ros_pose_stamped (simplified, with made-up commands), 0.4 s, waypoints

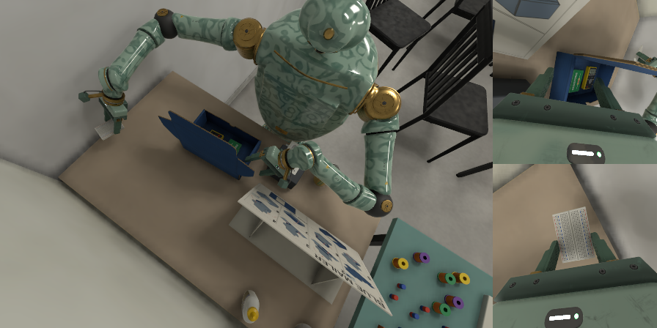R 547 -560 112, 47 -16 -87, -31 -95 1, 60. L 395 1 138, 28 -62 -74, 3 -76 65, 77. Base. Camera 676 76 897, -33 -13 -93, -53 85 7
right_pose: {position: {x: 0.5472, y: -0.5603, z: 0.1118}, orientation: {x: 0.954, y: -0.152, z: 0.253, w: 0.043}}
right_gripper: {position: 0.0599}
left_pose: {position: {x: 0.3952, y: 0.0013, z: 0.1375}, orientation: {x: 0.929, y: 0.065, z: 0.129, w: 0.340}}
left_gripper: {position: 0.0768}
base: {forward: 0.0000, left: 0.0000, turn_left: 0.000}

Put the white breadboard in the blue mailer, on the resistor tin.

right_pose: {position: {x: 0.5129, y: -0.5582, z: 0.1158}, orientation: {x: 0.957, y: -0.142, z: 0.250, w: 0.037}}
right_gripper: {position: 0.0454}
left_pose: {position: {x: 0.3954, y: 0.0017, z: 0.1376}, orientation: {x: 0.929, y: 0.066, z: 0.129, w: 0.340}}
base: {forward: 0.0001, left: 0.0002, turn_left: 0.000}
